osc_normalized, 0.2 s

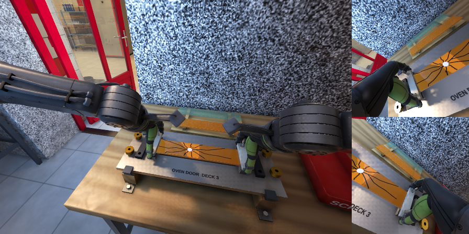R 406 -130 95, 1 1 -100, 100 1 1, 87, tips 15 -4 125, 24 99 126, 7 99 126, -10 40 63, -21 39 58. L 407 141 94, -1 0 -100, -100 -1 1, 88, tips 15 4 125, 24 -99 126, 6 -99 125, -10 -40 64, -21 -40 58. Base. Camera 107 16 430, 79 15 -59, 18 -98 0

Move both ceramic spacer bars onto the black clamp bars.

[0.000, 0.000, 0.000, 0.000, 0.000, 0.000, -0.51, 0.003, 0.009, -0.002, 0.000, -0.008, 0.001, 0.000, -0.008, -0.003, 0.000, -0.001, -0.016, 0.003, 0.003, -0.008, 0.000, 0.000, 0.000, 0.000, 0.000, 0.000, -0.51, 0.000, 0.000, 0.000, -0.001, 0.010, 0.002, 0.000, 0.017, 0.000, 0.000, 0.001, -0.016, 0.001, -0.001, -0.008, 0.000, 0.000, 0.000]
